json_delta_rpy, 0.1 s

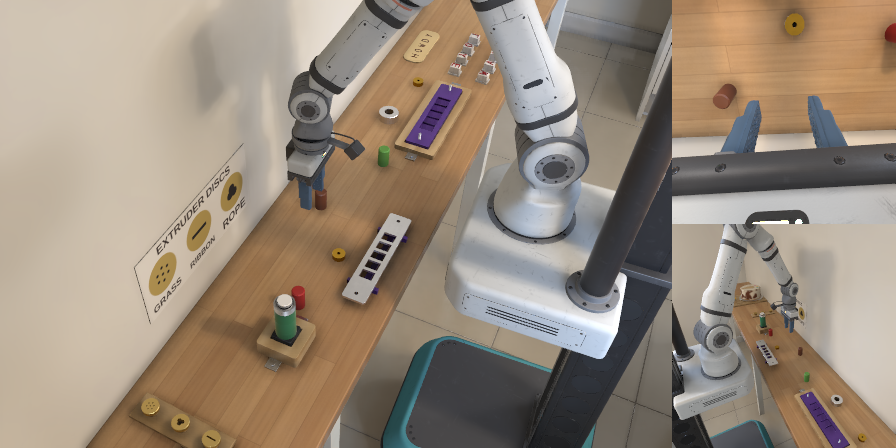R 456 127 131, 0 1 -100, 0 100 1, 46. Base. Camera 47 1035 1102, 25 -64 -73, -92 -38 2

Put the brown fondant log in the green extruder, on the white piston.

{"arm": {"position": {"x": 4.8, "y": -20.4, "z": -4.8}}}
